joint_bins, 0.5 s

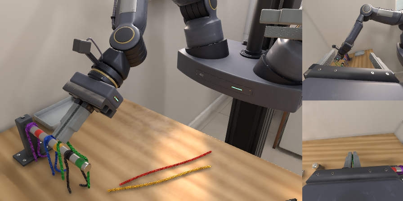R joints -11 61 14 75 61 -31 101, 735 -3 1008, 84 9 -53, 11 -99 0, 4. L joints 33 12 1 113 63 87 21, 404 202 1186, 29 -95 -7, -87 -23 -44, 110. Torso joints 570. Camera 882 381 1313, -60 -61 -52, -71 70 0

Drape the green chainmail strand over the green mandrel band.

136 148 131 126 93 122 156 0 128 128 128 128 128 128 128 255 128
